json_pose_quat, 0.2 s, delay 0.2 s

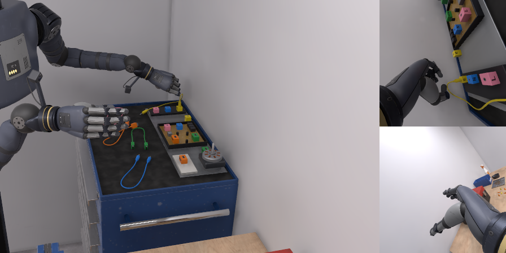R 541 -210 378, 76 65 -4, 63 -72 28, 96, tips 15 -12 123, 21 106 124, 4 106 125, -13 107 122, -28 104 102. L 443 591 99, 41 67 -63, -88 48 -6, 11, tips 17 -28 106, 18 -65 108, 7 -43 74, -9 -40 66, -21 -39 59. Base. Camera 959 -1114 841, -23 87 -45, 96 28 6
{"right": {"position": [0.541, -0.210, 0.378], "rotation": [0.143, -0.635, -0.343, -0.677], "gripper": 0.096, "thumb": [0.015, -0.012, 0.123], "index": [0.021, 0.106, 0.124], "middle": [0.004, 0.106, 0.125], "ring": [-0.013, 0.107, 0.122], "little": [-0.028, 0.104, 0.102]}, "left": {"position": [0.443, 0.591, 0.099], "rotation": [0.384, -0.471, 0.769, 0.197], "gripper": 0.011, "thumb": [0.017, -0.028, 0.106], "index": [0.018, -0.065, 0.108], "middle": [0.007, -0.043, 0.074], "ring": [-0.009, -0.040, 0.066], "little": [-0.021, -0.039, 0.059]}, "base": [0.000, 0.000, 0.000]}

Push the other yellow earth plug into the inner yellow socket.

{"left": {"position": [0.408, 0.585, 0.147], "rotation": [0.263, -0.470, 0.839, 0.072], "index": [0.017, -0.065, 0.107], "middle": [0.007, -0.043, 0.075], "ring": [-0.010, -0.040, 0.066]}}
